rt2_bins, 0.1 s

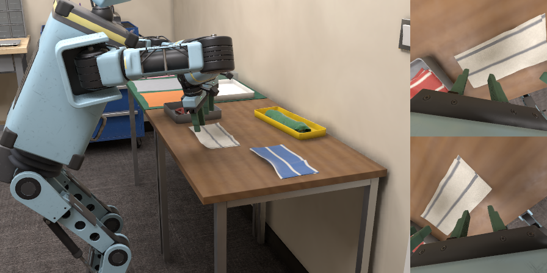R 420 -62 856, 17 6 -98, -58 -80 -15, 41. L 504 92 862, 2 -3 -100, -63 -78 1, 44. Base. Camera -32 -1584 1381, 28 90 -34, 95 -30 -1

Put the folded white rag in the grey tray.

0 129 130 128 127 127 136 150 130 126 128 128 130 137 154 128 128 128
